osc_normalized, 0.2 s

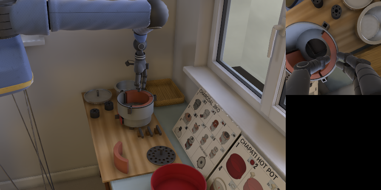R 784 -17 958, 0 0 -100, 74 67 0, 17, tips 0 -21 176, 15 19 178, -15 19 178. Camera -96 -1410 1847, 47 73 -50, 84 -54 1

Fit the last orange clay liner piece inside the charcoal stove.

[-0.007, -0.005, 0.074, 0.000, 0.000, 0.000, 0.62, 0.000, -0.024, 0.004, 0.000, 0.033, 0.005, 0.000, 0.027, 0.005]
